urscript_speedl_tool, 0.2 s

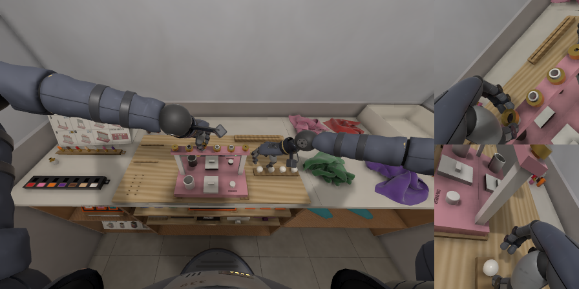R 208 555 383, 0 100 0, -86 0 51, 42, tips 15 18 124, 24 75 125, 7 76 125, -10 40 66, -22 39 60. L -53 401 360, 0 100 2, -26 2 -96, 21, tips 16 -30 123, 23 -65 125, 6 -67 125, -10 -43 56, -22 -42 51. Base. Head 0 48. Camera 1455, 0 74 67, 100 0 0

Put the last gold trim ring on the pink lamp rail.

speedl(in_tool([0.000, 0.000, 0.000, 0.00, 0.00, 0.00]), a=5) # right
rq_move(144) # right
set_thumb([0.000, 0.000, 0.000]) # right
set_index([0.000, 0.000, 0.000]) # right
set_middle([0.000, 0.000, 0.000]) # right
set_ring([0.000, 0.000, 0.000]) # right
set_little([0.000, 0.000, 0.000]) # right
speedl(in_tool([0.001, -0.001, 0.016, 0.00, 0.00, 0.00]), a=5) # left
rq_move(238) # left
set_thumb([0.000, 0.000, 0.000]) # left
set_index([0.000, 0.000, 0.000]) # left
set_middle([0.000, 0.000, 0.000]) # left
set_ring([0.000, 0.000, 0.000]) # left
set_little([0.000, 0.000, 0.000]) # left
set_base([0.000, 0.000, 0.00])
set_head([0.00, 0.00])
